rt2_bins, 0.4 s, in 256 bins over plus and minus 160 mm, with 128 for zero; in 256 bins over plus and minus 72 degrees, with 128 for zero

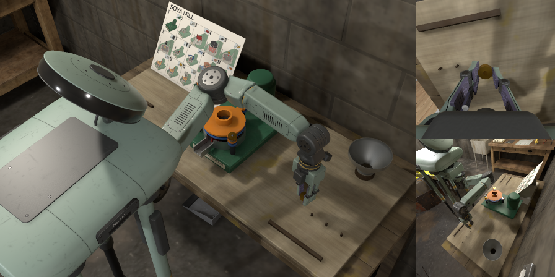R 533 -362 104, 0 -1 -100, 28 96 -1, 27. Base. Camera -312 -705 1285, 53 45 -72, 61 -79 -5

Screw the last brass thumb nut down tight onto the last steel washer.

0 160 192 151 128 128 180 255 128 128 128
